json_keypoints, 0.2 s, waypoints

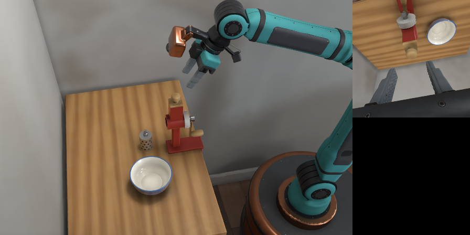R 555 -243 333, 45 -20 -87, 32 94 -5, 55. Base. Camera 1031 527 1122, -33 -59 -73, -87 49 0
{"arm": {"points": [501.2, -219.5, 437.4, 542.6, -278.2, 334.2, 566.8, -207.7, 330.8]}, "base": [0.0, 0.0, 0.000]}

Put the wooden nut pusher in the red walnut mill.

{"arm": {"points": [491.9, -214.4, 461.8, 531.6, -273.8, 358.5, 556.1, -203.6, 354.3]}, "base": [0.6, -0.1, 0.000]}
